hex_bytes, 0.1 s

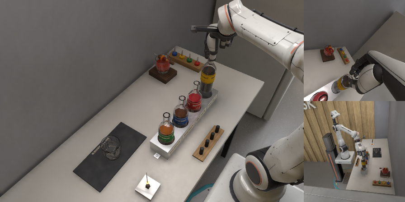R 225 645 814, 0 100 0, 10 0 100, 16, tips 21 47 176, 34 83 177, 9 87 178, -15 61 79, -31 59 72. Base. Camera 916, -2 74 67, 100 3 0

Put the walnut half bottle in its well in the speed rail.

8047FA813800800800FD0800800800800800800800800800800800800800800800800800800
